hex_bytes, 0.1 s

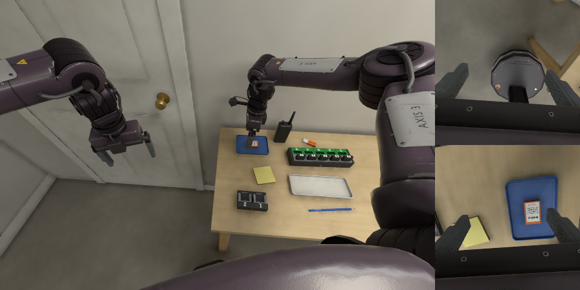R 127 551 494, -9 99 -6, 12 7 99, 110. L -254 438 305, 0 100 0, 96 0 27, 110. Base. Camera 671, 0 78 63, 100 0 0

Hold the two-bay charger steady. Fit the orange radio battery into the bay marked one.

7E68437C57CB7B17E9000800800800800800800000800800800
